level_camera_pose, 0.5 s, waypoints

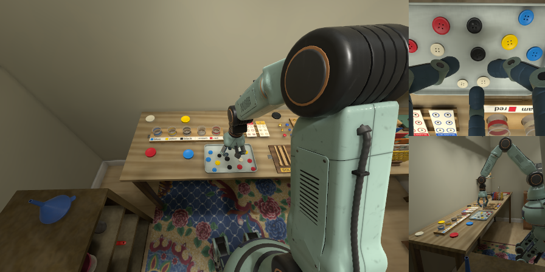R 127 627 393, 0 100 1, -88 0 47, 32, tips 0 -29 145, 19 11 144, -19 11 144. Base. Camera 734, 0 79 62, 100 0 0
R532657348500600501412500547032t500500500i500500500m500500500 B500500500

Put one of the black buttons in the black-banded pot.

R532666351500600501412500547040t500501502i506503503m494503503
